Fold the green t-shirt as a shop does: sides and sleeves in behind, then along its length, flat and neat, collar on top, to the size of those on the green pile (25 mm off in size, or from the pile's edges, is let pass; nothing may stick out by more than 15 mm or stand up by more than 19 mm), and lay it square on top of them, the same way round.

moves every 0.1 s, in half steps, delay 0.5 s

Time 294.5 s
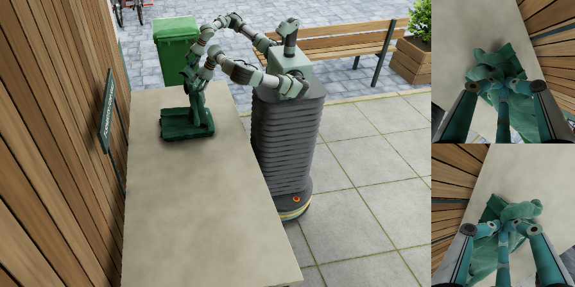C541 R450741721451587492585550515002t500489645i507504643m494504643e520694784 L464741644451586491415450485000t500510644i505496642m495498642e525686586

R481458494499500506500 L481460494499500506500
R481456494499500506500 L479456494499500506500
R481454492499500508500 L479454492499500508500
R481450492499500508500 L479452492499500508500
R481448492497502508500 L481450492499500508500
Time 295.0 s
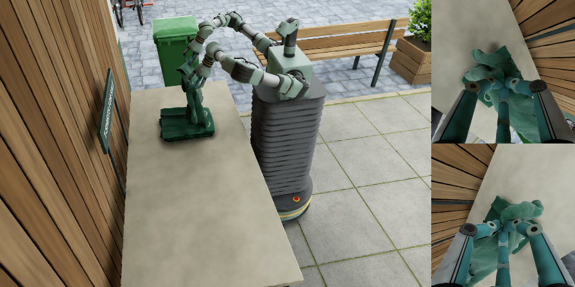C541 R447735721448585491584553515002t500489645i507504643m494504643e520692782 L460735643448585491416447486000t500510644i505496642m495498642e526684587

R481446492497502508500 L481448492499500508500
R483446492499500508500 L483446492499500508500
R485444494499500510500 L485444492499500510500
R487442494499500510500 L485444492497500510500
R489442493499500510500 L489442493497500510500
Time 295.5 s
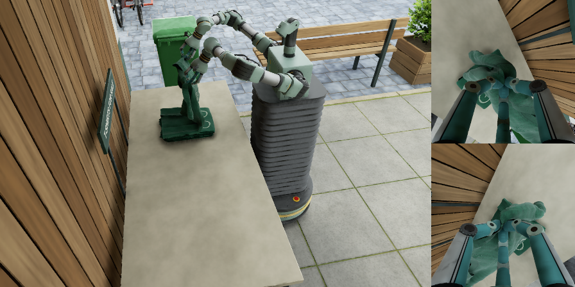C541 R442727720444583491581556515002t500489645i507504643m494504643e519689779 L455727642444583491419444486000t500510644i505496642m495498642e527681589

R491440493499500510500 L491440493497500510500
R495440493499500510500 L495440491499500510500
R497440494499500510500 L497440492499500510500
R501440494499500510500 L499440492499500510500
R501440494499500510500 L501440492499500510500
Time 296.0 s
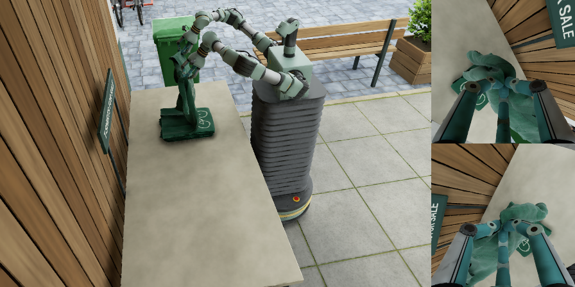C541 R438717719440579490578561514002t500489645i507504643m494504643e519685777 L451717641440579490422439487000t500510644i505496642m495499642e529677590

R503440494499500512500 L503440492499500512500
R501440494497500512500 L503440492499500512500
R503440492497500512500 L503442492499500512500
R503442492499500512500 L503444492497500512500
R503444492499500510500 L503446492497500510500
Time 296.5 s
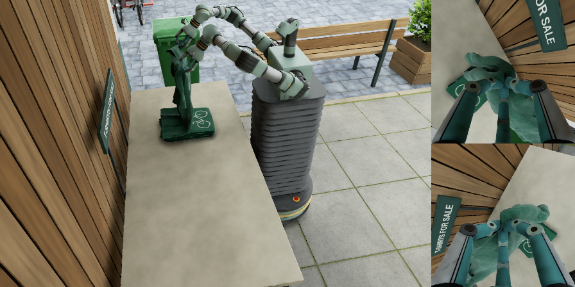C541 R436705718435575489574566513002t500489645i507504643m494504643e520682774 L449706640435575489426434488000t500510644i505496642m495499642e531673592

R503446492499500510500i475486480 L503446492497500510500
R503448492499500510500 L503448492499498510500
R505450492499500510500 L505450492499500510500
R505452492499502510500 L505454492499500508500
R505454492499500508500 L505454492499500508500
